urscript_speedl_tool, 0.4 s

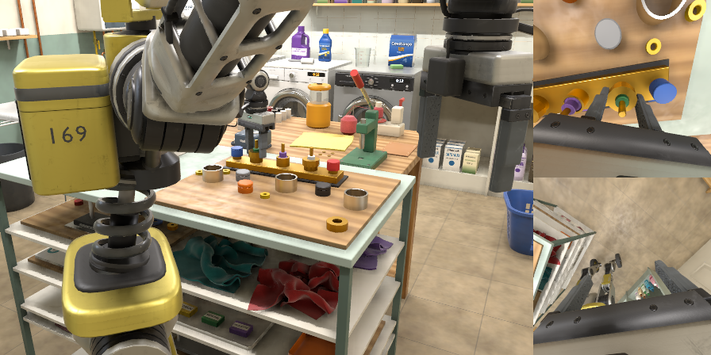R 213 168 511, 0 100 0, 33 0 -95, 110. L -31 414 1363, 0 100 0, -66 0 75, 46. Base. Camera 482, 0 34 94, 100 0 0

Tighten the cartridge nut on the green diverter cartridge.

speedl(in_tool([0.000, 0.000, 0.000, 0.00, 0.00, 0.00]), a=5) # right
rq_move(0) # right
speedl(in_tool([0.000, 0.000, 0.000, 0.00, 0.00, -0.09]), a=5) # left
rq_move(119) # left
set_base([0.000, 0.000, 0.000])
